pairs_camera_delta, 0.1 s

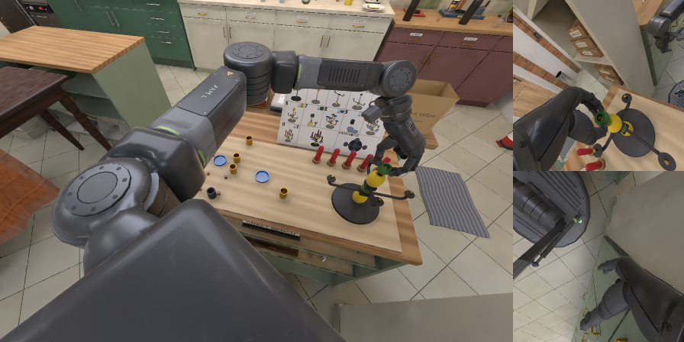R 247 627 430, -47 88 -5, 42 28 87, 96, tips 15 -12 123, 24 105 124, 6 106 125, -10 40 66, -21 39 60. L 350 -13 511, 0 60 80, -71 -56 42, 24, tips 15 -28 124, 24 -68 125, 7 -66 125, -10 -43 56, -22 -42 51. Base. Head 44 53. Camera 1455, 0 -60 -80

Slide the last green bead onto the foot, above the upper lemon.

R: position x=+0 y=+0 z=+0 rotation rx=+0.0 ry=+0.1 rz=-0.1 thumb thumb_x=+0 thumb_y=+0 thumb_z=+0 index index_x=-1 index_y=+0 index_z=+0 middle middle_x=+0 middle_y=+0 middle_z=+0 ring ring_x=+0 ring_y=+0 ring_z=+0 little little_x=-1 little_y=+0 little_z=+1 | L: position x=+0 y=+1 z=+2 rotation rx=+0.0 ry=-0.1 rz=+0.0 grip=-15 thumb thumb_x=+3 thumb_y=-19 thumb_z=-6 index index_x=-1 index_y=+11 index_z=-3 middle middle_x=-1 middle_y=+7 middle_z=-3 ring ring_x=+0 ring_y=+0 ring_z=+0 little little_x=+1 little_y=+1 little_z=+1
